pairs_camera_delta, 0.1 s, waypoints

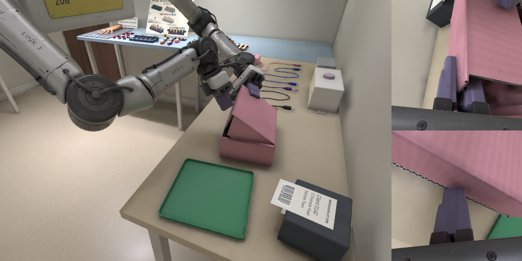R 95 -81 703, 46 81 37, 32 23 -92, 0. L 187 -114 740, 3 77 -64, -49 57 66, 6. Base. Camera 464, -2 -81 -58

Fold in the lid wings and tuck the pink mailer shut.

R: position x=+1 y=+4 z=+1 rotation rx=+0.0 ry=-0.3 rz=+0.4 grip=+1 | L: position x=-1 y=-1 z=-1 rotation rx=-0.3 ry=-0.4 rz=+0.9 grip=-6 | base forward=+0 left=+0 turn_left=+0.0
